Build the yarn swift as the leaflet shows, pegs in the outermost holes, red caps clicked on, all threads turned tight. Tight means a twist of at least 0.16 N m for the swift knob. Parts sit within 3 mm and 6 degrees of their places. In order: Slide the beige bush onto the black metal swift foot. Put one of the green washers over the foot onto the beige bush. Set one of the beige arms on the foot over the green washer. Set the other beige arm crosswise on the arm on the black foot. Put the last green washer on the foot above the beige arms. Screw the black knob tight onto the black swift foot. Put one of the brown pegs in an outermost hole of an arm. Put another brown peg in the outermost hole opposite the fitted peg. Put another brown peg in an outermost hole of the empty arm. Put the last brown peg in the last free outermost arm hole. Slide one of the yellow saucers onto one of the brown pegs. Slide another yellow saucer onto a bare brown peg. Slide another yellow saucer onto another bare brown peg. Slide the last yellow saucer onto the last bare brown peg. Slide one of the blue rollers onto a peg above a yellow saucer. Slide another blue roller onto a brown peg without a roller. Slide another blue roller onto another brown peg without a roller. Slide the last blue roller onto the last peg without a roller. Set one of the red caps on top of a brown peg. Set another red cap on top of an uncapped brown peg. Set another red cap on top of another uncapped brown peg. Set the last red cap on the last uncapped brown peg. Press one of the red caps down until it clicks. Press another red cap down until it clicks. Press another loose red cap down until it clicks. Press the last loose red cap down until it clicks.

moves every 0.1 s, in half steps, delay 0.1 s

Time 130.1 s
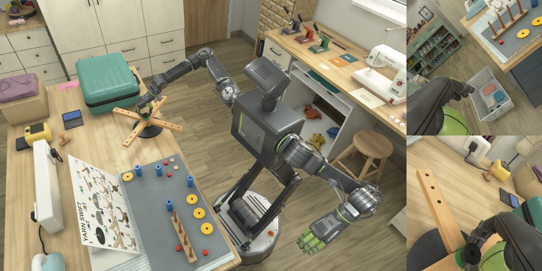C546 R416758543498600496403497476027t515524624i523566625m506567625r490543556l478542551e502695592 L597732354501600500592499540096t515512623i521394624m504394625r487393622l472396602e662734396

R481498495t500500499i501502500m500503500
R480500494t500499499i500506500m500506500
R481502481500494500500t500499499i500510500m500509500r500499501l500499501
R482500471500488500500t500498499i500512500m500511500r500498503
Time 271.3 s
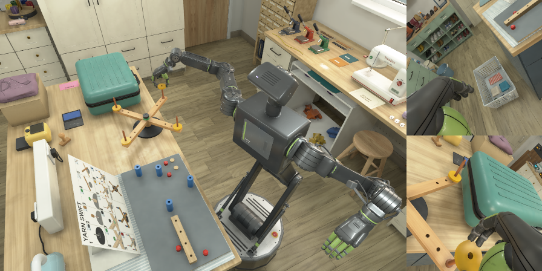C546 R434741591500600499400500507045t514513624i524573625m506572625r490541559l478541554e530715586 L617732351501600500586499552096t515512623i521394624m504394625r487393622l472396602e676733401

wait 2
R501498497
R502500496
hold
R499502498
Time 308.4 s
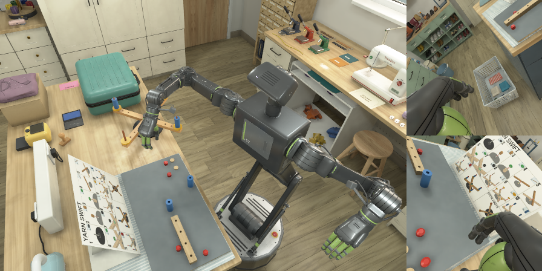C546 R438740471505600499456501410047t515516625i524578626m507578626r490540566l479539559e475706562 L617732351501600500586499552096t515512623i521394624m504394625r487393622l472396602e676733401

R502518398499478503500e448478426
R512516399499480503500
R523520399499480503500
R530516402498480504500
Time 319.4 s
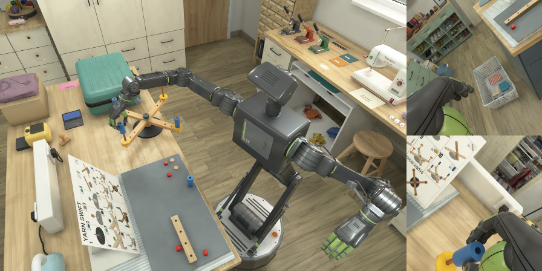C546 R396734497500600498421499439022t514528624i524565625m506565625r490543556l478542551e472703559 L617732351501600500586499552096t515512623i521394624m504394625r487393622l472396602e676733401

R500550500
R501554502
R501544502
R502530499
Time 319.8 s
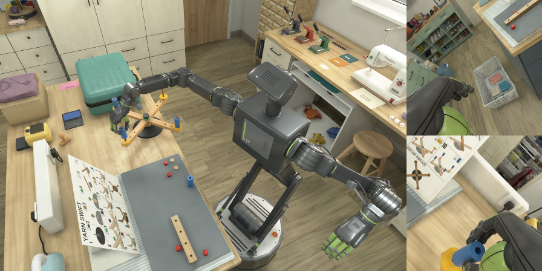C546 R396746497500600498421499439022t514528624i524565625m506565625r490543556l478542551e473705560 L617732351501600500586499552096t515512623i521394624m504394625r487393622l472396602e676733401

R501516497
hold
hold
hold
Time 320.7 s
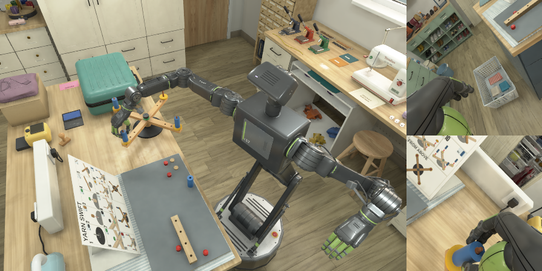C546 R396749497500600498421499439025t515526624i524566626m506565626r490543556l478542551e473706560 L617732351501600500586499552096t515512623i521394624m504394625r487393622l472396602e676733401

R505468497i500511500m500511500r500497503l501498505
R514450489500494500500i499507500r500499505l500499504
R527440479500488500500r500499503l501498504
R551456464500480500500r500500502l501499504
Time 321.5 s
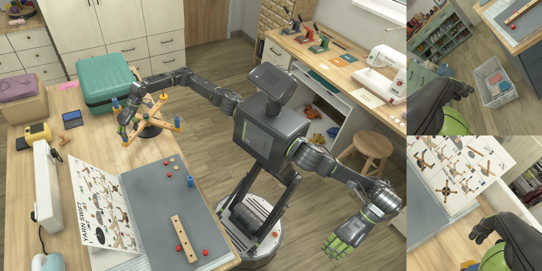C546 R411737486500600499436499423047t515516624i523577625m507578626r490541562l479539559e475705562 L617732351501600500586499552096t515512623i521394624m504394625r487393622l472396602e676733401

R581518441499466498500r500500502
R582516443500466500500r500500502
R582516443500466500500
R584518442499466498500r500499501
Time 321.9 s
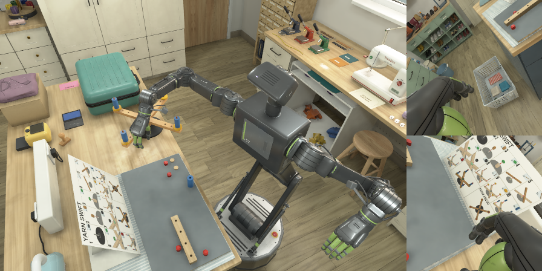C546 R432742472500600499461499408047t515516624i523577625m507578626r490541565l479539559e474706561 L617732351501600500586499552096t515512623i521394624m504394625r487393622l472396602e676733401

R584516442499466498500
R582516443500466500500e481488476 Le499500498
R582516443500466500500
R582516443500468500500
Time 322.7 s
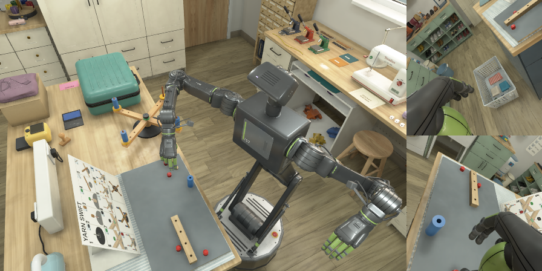C546 R470750448500600500511500401047t515516624i523577625m507578626r490540566l479539559e463702545 L617732351501600500586499552096t515512623i521394624m504394625r487393622l472396602e676733401

R568520454499472498500e473488439
R548522467499480498500
R530522480500488500500
R514514492
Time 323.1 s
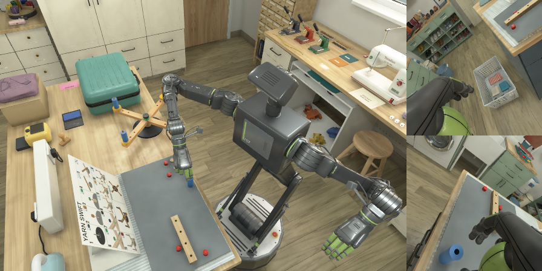C546 R482754439500600501529500404047t515516624i523577625m507578626r490540566l479539559e459700536 L617732351501600500586499552096t515512623i521394624m504394625r487393622l472396602e676733401

hold
hold
hold
hold
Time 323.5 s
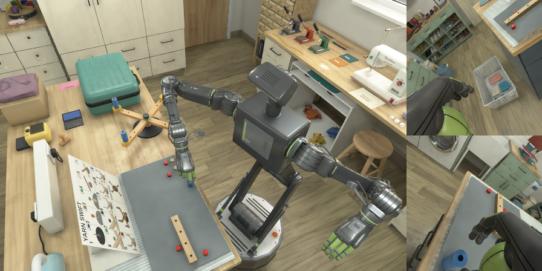C546 R484756438500600501530500405047t515516624i523577625m507578626r490540566l479539559e458701534 L617732351501600500586499552096t515512623i521394624m504394625r487393622l472396602e676733401

hold
hold
R498500504
hold
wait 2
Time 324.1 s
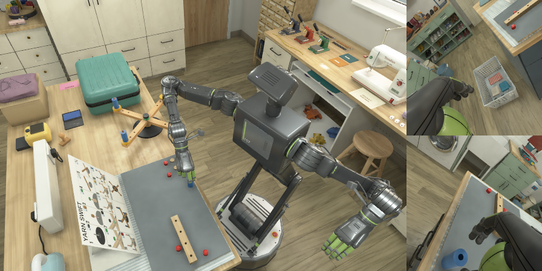C546 R484756438500600500530500405047t515516624i523577625m507578626r490540566l479539559e458701534 L617732351501600500586499552096t515512623i521394624m504394625r487393622l472396602e676733401

R500514504500498500500
R502530508
R502540508
R500542504
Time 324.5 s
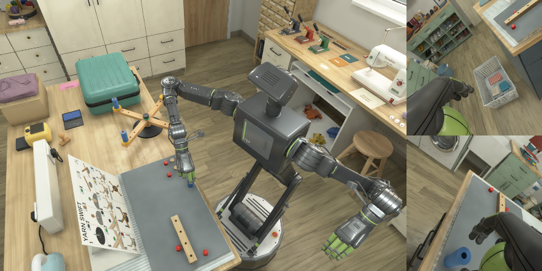C546 R484759439500600501531501405047t515516624i523577625m507578626r490540566l479539559e458702534 L617732351501600500586499552096t515512623i521394624m504394625r487393622l472396602e676733401

R499536503
R500524500498498501500
R500512500
hold
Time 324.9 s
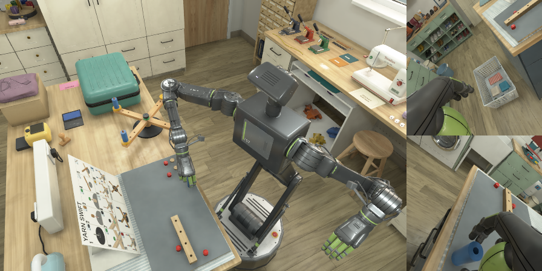C546 R484767439500600500532500405047t515516624i523577625m507578626r490540566l479539559e458705534 L617732351501600500586499552096t515512623i521394624m504394625r487393622l472396602e676733401

hold
hold
Rt500512500i500488500m500488500
R499500503
Rt500512500i500487500m500487500
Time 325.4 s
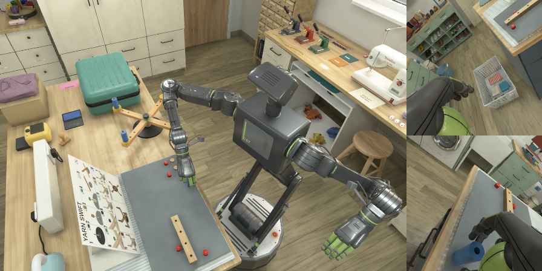C546 R484768439500600500532500405035t515522625i523571626m507572626r490540566l479539559e458706534 L617732351501600500586499552096t515512623i521394624m504394625r487393622l472396602e676733401

R500500500t500510500i500494500
Rt500500499i500498499m500499499
R498498501t501505498i500497499m500498498
R496486505500502500500t502509497i499495498m499495497r500500497l501500498
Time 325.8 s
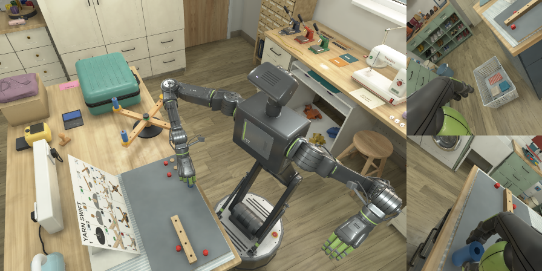C546 R484768439500600500532500405025t514526625i524565626m507565626r490540566l479539559e458706534 L617732351501600500586499552096t515512623i521394624m504394625r487393622l472396602e676733401

R489470509500504500500t502513497i499494498
R472458524500510500500t501512497r500500497l501500497
R452456541500518500500m500495499r500500497l501500497
R434460557499526498500r500500497
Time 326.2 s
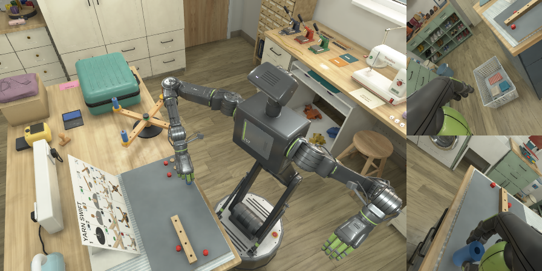C546 R480761443500600500526500404023t515527624i524565625m506565625r490540563l479539557e461704542 L617732351501600500586499552096t515512623i521394624m504394625r487393622l472396602e676733401

R424466567501530497500r500500497l500500498
R420470572502532499500r500500497l500500498
R420470572501534502500
R422472573501534502500r499501498l500501498
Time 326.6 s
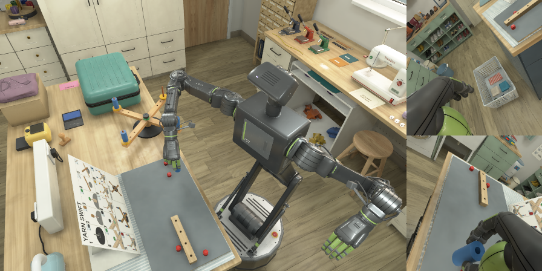C546 R466755455501600500507500400022t515527624i524565625m506565625r491540559l479539554e468705554 L617732351501600500586499552096t515512623i521394624m504394625r487393622l472396602e676733401

R425472573502532499500
R427472577502534499500
R429472580501534502500m500494498r500501499l500501499
R433474583501534502500e542516535
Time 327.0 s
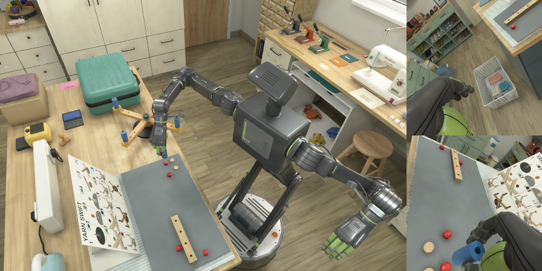C546 R449749472501600500481500402022t515527624i524565625m506565625r490540558l479540552e478707566 L617732351501600500586499552096t515512623i521394624m504394625r487393622l472396602e676733401

R440474586500536500500e536520529 Le498504497
R446472589502538499500r500502499l500501499e537520527
R450470591503538501500
R456474594503536501500
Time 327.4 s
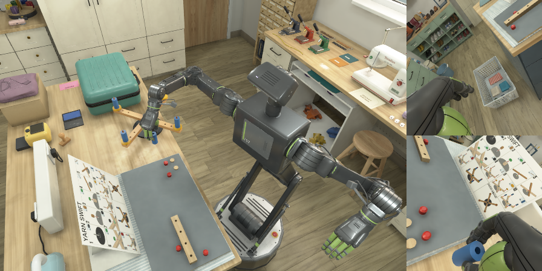C546 R434742493501600500452500412022t515527624i524565625m506565625r490542556l478541551e489711574 L617732351501600500586499552096t515512623i521394624m504394625r487393622l472396602e676734401

R463472597501536502500
R471472599500538500500
R479472601502538499500e536518518
R487472602503536501500e534520514
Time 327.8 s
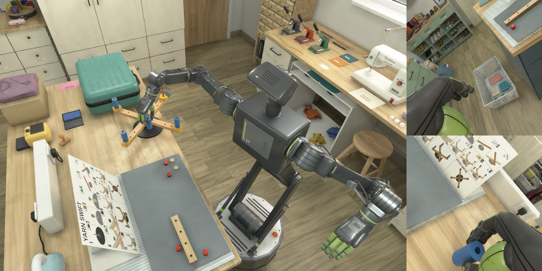C546 R427736515500600499429500429022t515527624i524565625m506565625r490543556l478542551e498715578 L617732351501600500586499552096t515512623i521394624m504394625r487393622l472396602e676734401

R492472603503536501500
R498472604502536499500
R504472603502534499500
R508470603501534502500
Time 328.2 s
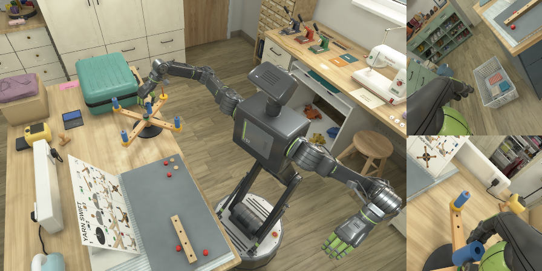C546 R425731536500600500414500448022t515527624i524565625m506565625r490543556l478542551e504717581 L617732351501600500586499552096t515512623i521394624m504394625r487393622l472396602e676733401

R512470600501534502500e529510508
R516472600502532499500e525510506
R519472601502532499500
R521470600502532499500
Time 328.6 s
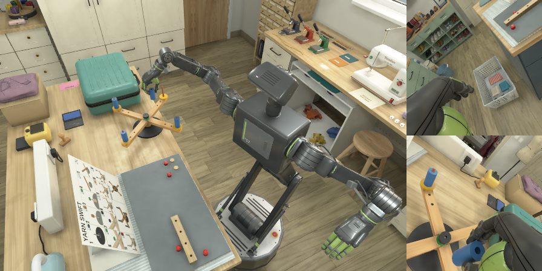C546 R429724562500600499403500475022t515527624i524565625m506565625r490543556l478542551e512718583 L617732351501600500586499552096t515512623i521394624m504394625r487393622l472396602e676733401

R522472599502532499500
R524474593502530499500
R523478584503526501500
R517492562503520501500e514500503
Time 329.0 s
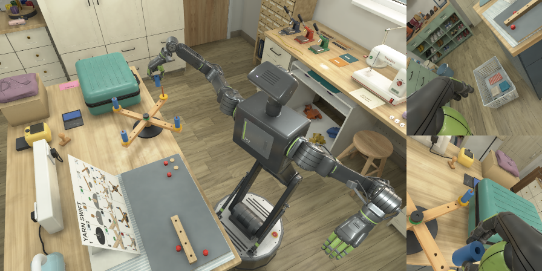C546 R433719581501600499400501496022t515527624i524565625m506565625r490543556l478542551e516717584 L617732351501600500586499552096t515512623i521394624m504394625r487393622l472396602e676733401

R511504542500514500500e510508501
R504506519
R499502503502502499500
hold
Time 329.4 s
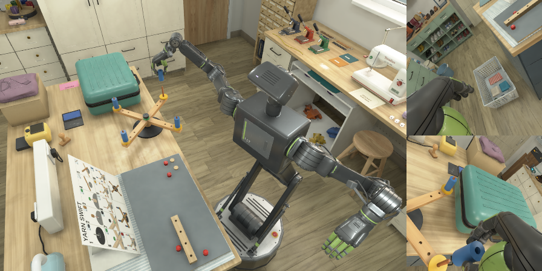C546 R436719592500600499400500507022t515527624i524565625m506565625r490543556l478542551e518717585 L617732351501600500586499552096t515512623i521394624m504394625r487393622l472396602e676733401

hold
hold
hold
R500496496t500511498
hold
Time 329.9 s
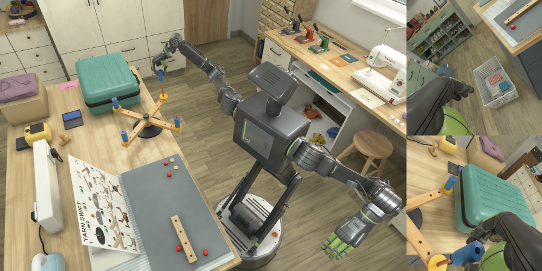C546 R436719592500600500400500507022t515527624i524565625m506565625r490543556l478542551e518717585 L617732351501600500586499552096t515512623i521394624m504394625r487393622l472396602e676733401

hold
hold
R499516494
R497534495
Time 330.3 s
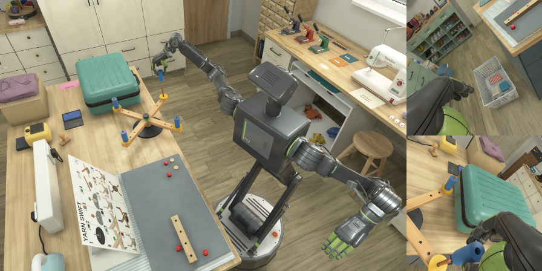C546 R436720591501600500400501507023t514527625i524565625m506565625r490543556l478542551e518718585 L617732351501600500586499552096t515512623i521394624m504394625r487393622l472396602e676733401

R498544497
R500546496
R501538497
R499526498503500501500
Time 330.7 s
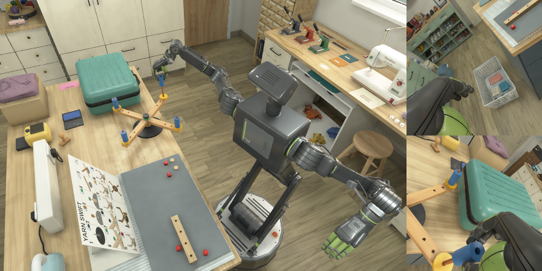C546 R436729591501600500400501507023t514527625i524565625m506565625r490543556l478542551e522721585 L617732351501600500586499552096t515512623i521394624m504394625r487393622l472396602e676733401

R499514498
R498502497500500500500
hold
hold
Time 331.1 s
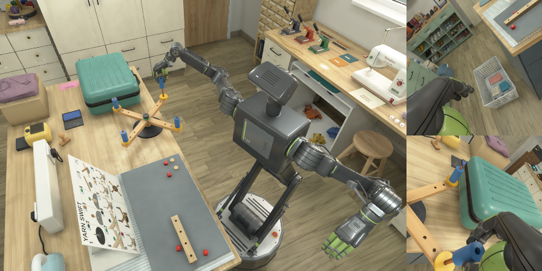C546 R436732591500600501400500507023t514527625i524565625m506565625r490543556l478542551e523723585 L617732351501600500586499552096t515512623i521394624m504394625r487393622l472396602e676733401

hold
R502500496
hold
R501500497
R499500498
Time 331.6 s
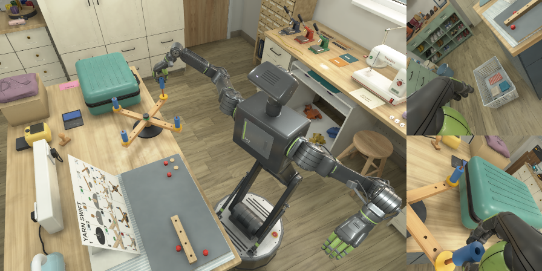C546 R436732591500600501400500507023t514527625i524565625m506565625r490543556l478542551e524723585 L617732351501600500586499552096t515512623i521394624m504394625r487393622l472396602e676733401

R498502501
R498502501
R497502499
R497502499
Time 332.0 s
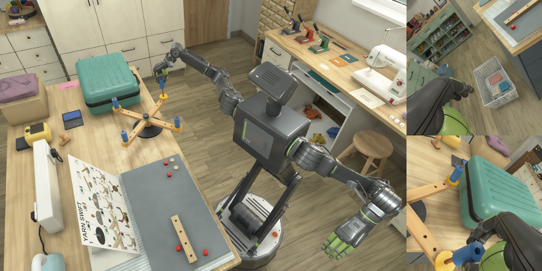C546 R436733591500600501400500507023t514527625i524565625m506565625r490543556l478542551e524723585 L617732351501600500586499552096t515512623i521394624m504394625r487393622l472396602e676733401

R499506498
R500508496
hold
hold
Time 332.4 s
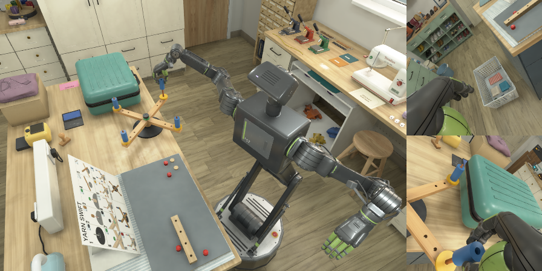C546 R436735591500600501400500507023t514527625i524565625m506565625r490543556l478542551e524724585 L617732351501600500586499552096t515512623i521394624m504394625r487393622l472396602e676733401

hold
R500516500
R500536500
R501548497
R501552497e516526495
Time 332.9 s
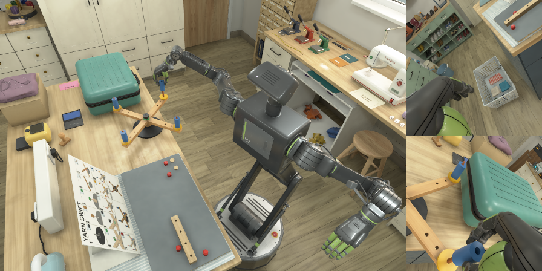C546 R436739591500600501400500507023t514527625i524565625m506565625r490543556l478542551e526725584 L617732351501600500586499552096t515512623i521394624m504394625r487393622l472396602e676733401

R499544498e513526494
R498530497
R499514498
hold
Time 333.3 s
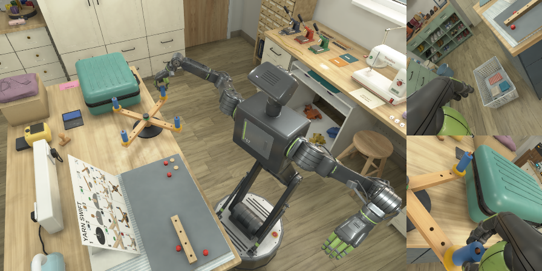C546 R436749591500600501400500507023t514527625i524565625m506565625r490543556l478542551e529730584 L617732351501600500586499552096t515512623i521394624m504394625r487393622l472396602e676734401

R499498498
Rt501512497
Rt501509497i499496499m500496498
Rt500503500i500499500m500499500
R499500498t500499500i500501500m500501500
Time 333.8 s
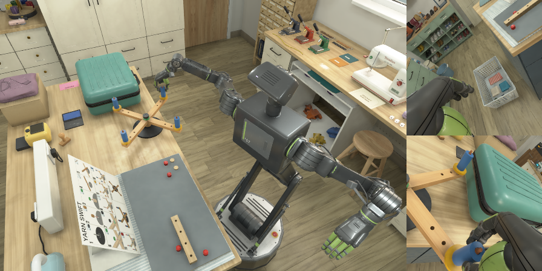C546 R436749591500600501400500507023t514527624i524565625m506565625r490543556l478542551e529730583 L617732351501600500586499552096t515512623i521394624m504394625r487393622l472396602e676734401

Rt500497500i500503500m500503500
R501496497t500495500i500505500m500505500
R499484494t500490500i500511500m500511500r500500503l500499504
R499470487500496500500t501493500i500508500m500509500r500499504l500499503
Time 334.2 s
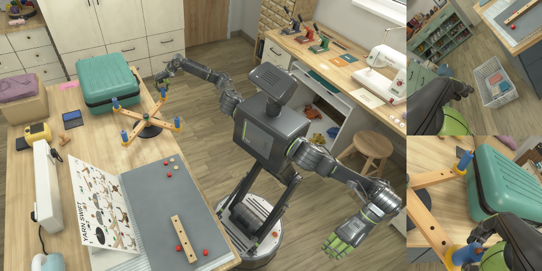C546 R436749591500600501400500507032t514523625i524569625m506569626r490543556l478542551e529729584 L617732351501600500586499552096t515512623i521394624m504394625r487393622l472396602e676734401

R501464462500488500500r500498507l501498506
R503470435500480500500m500501500r500499504l501499503
R503488412500474500500r500501503l500500503
R505504396499468498500r500500502l500500502e495512496
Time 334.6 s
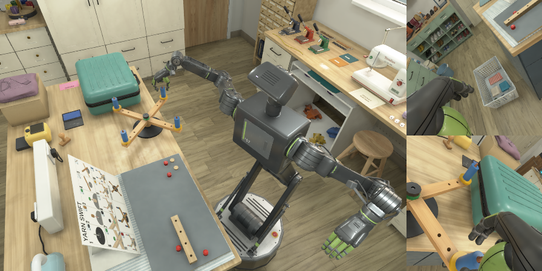C546 R436743583500600501400500499044t515517625i524576625m506577626r490541562l479539557e528728584 L617732351501600500586499552096t515512623i521394624m504394625r487393622l472396602e676734401

R506514391499466498500l501499502e492514495
R505518392500466500500l500500501e490514495
R506518391498466501500r500499501l500500501
R507518393497466499500r500499501l500500501
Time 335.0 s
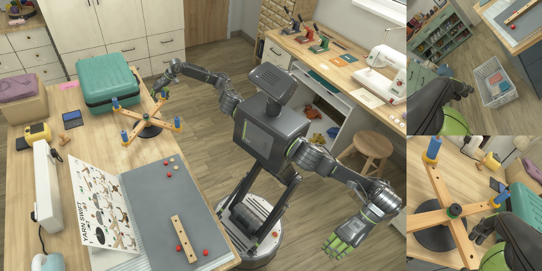C546 R438746558500600501404500471044t515517625i524576625m506576626r490541564l478539559e525730583 L617732351501600500586499552096t515512623i521394624m504394625r487393622l472396602e676733401

R509518392499466498500r500499501
R509518392500466500500e472500496
R509518392498466501500e469502495
R510518393497466499500e462494495
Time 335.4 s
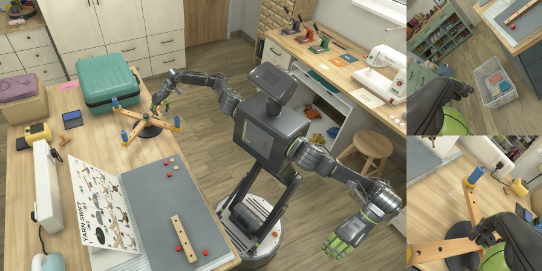C546 R440749537500600501413500450044t515517625i524576625m506576626r490540566l478539560e521730583 L617732351501600500586499552096t515512623i521394624m504394625r487393622l472396602e676733401

R513518394499466498500e457490495
R515518393500466500500e451486492
R515518393498466501500e443478488
R517518394497466499500e440476485
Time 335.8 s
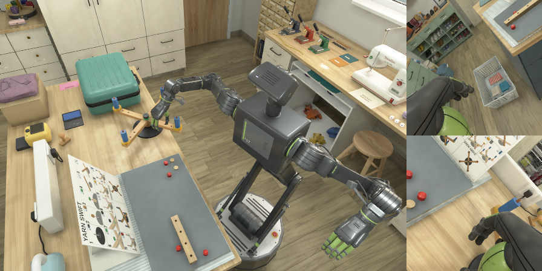C546 R444754511500600501432501427044t515517625i524576625m506576626r490540566l478539560e508726580 L617732351501600500586499552096t515512623i521394624m504394625r487393622l472396602e676734401

R518518395499466498500
R518516395499466498500
R520518394497466499500
R522518393498466501500
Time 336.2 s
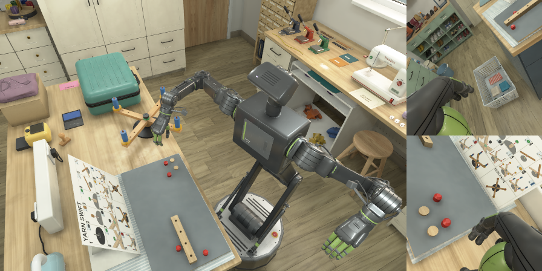C546 R449758488500600501453501412044t515517625i524576625m506576626r490540566l478539560e491717574 L617732351501600500586499552096t515512623i521394624m504394625r487393622l472396602e676734401

R522518393498466501500
R521518396498468501500
R521520403499470498500
R519520411499472498500
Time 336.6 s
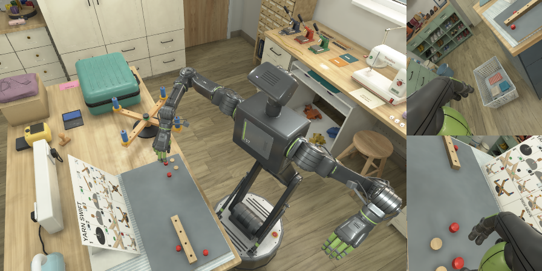C546 R453761468500600501474501403044t515517625i524576625m506576626r490540566l478539560e477708564 L617732351501600500586499552096t515512623i521394624m504394625r487393622l472396602e676734401

R513524433498478501500
R508524460498488501500
R504514484498494501500
hold
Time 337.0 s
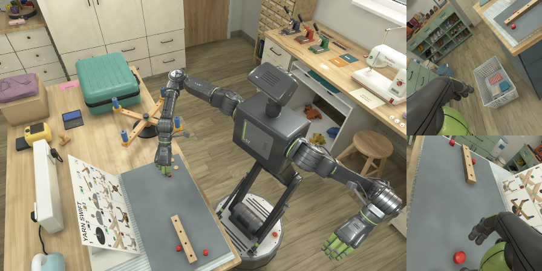C546 R457767453500600501490501401044t515517625i524576625m506576626r490540566l478539560e466702550 L617732351501600500586499552096t515512623i521394624m504394625r487393622l472396602e676734401

hold
hold
hold
hold
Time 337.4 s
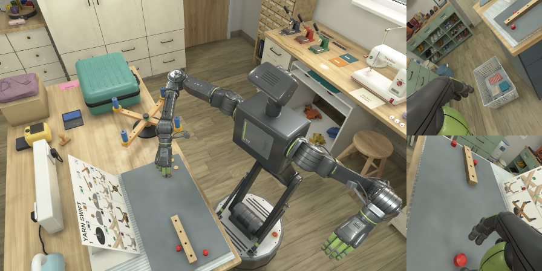C546 R457767452500600500491500400044t515517625i524576625m506576626r490540566l478539560e465702550 L617732351501600500586499552096t515512623i521394624m504394625r487393622l472396602e676734401

R498498501
R498500504
hold
hold
hold
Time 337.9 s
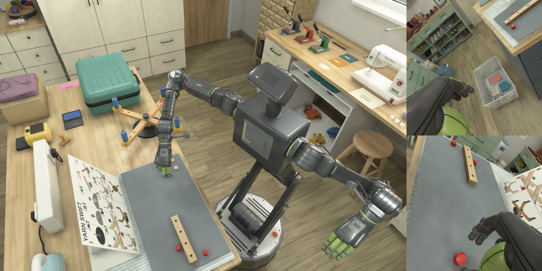C546 R457767453500600500491500400044t515517625i524576625m506576626r490540566l478539560e466702550 L617732351501600500586499552096t515512623i521394624m504394625r487393622l472396602e676734401

R499510503t500502500i500499500m500498500
R499522505500502500500t500507499i500497500m500496499r500501499l500500499
R499528505t500502500i500499500m500499500r500500501l501500500
R499530505t500505499i500497499m500497499r499500500l500500499
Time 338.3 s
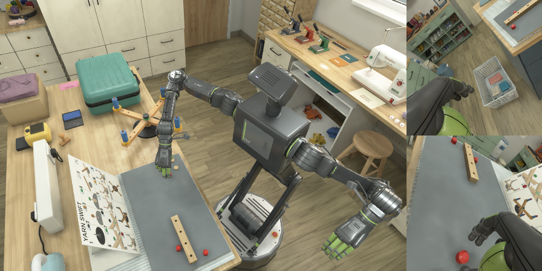C546 R457771453500600500490500400038t515521624i524574625m506574625r490540565l479539559e466703550 L617732351501600500586499552096t515512623i521394624m504394625r487393622l472396602e676734401

R498524501t500501500i500497500m500498500r500500501l500500501
R500518500t500503500i500498500l501500500
R500508500t500506499i500497500m500497499r500501498l501500498
Rt500501500i500499500m500499500r499500500l501500500
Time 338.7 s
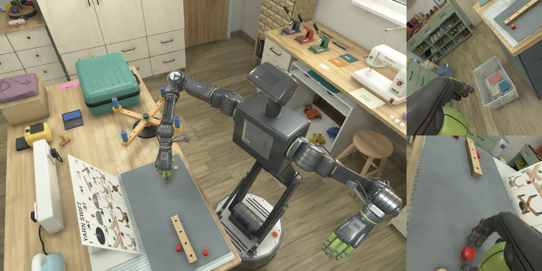C546 R456776453500600500490500400034t515523624i524571625m506572625r490540566l479539559e465704549 L617732351501600500586499552096t515512623i521394624m504394625r487393622l472396602e676734401

Rt500498500r500500501l500500501
Rm500501501r500500501
Rt500504500i500495500m500495500
R500500500t500510500i500489500m500488500
